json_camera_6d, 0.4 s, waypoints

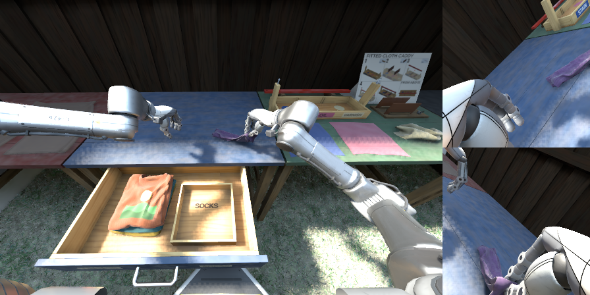R 118 -66 627, -21 50 84, -49 -80 35, 0, tips 17 39 135, 25 53 136, 9 56 137, -11 51 131. L -200 -68 622, 4 63 77, -36 73 -58, 35, tips 14 -25 135, 25 -76 136, 6 -76 135, -12 -77 132. Base. Head 0 45. Camera 1302, 0 -70 -71
{"right": {"position": [0.118, -0.066, 0.627], "rotation": [-0.849, 0.333, -0.411, -0.485, -0.800, 0.354], "gripper": 0.000, "thumb": [0.017, 0.039, 0.135], "index": [0.025, 0.053, 0.136], "middle": [0.009, 0.056, 0.137], "ring": [-0.011, 0.051, 0.131]}, "left": {"position": [-0.200, -0.068, 0.622], "rotation": [0.932, 0.256, -0.258, -0.361, 0.731, -0.579], "gripper": 0.035, "thumb": [0.014, -0.025, 0.135], "index": [0.025, -0.076, 0.136], "middle": [0.006, -0.076, 0.135], "ring": [-0.012, -0.077, 0.132]}, "base": [0.000, 0.000, 0.000], "head": [0.002, 0.786]}

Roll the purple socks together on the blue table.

{"right": {"position": [0.120, -0.097, 0.604], "rotation": [-0.836, 0.350, -0.422, -0.500, -0.803, 0.325], "gripper": 0.000, "thumb": [0.020, 0.073, 0.120], "index": [0.020, 0.035, 0.127], "middle": [0.006, 0.043, 0.131], "ring": [-0.011, 0.051, 0.131]}, "left": {"position": [-0.200, -0.068, 0.622], "rotation": [0.932, 0.257, -0.257, -0.361, 0.731, -0.578], "gripper": 0.035, "thumb": [0.014, -0.025, 0.135], "index": [0.025, -0.076, 0.136], "middle": [0.006, -0.076, 0.135], "ring": [-0.012, -0.077, 0.131]}, "base": [0.000, 0.000, 0.000], "head": [-0.001, 0.784]}
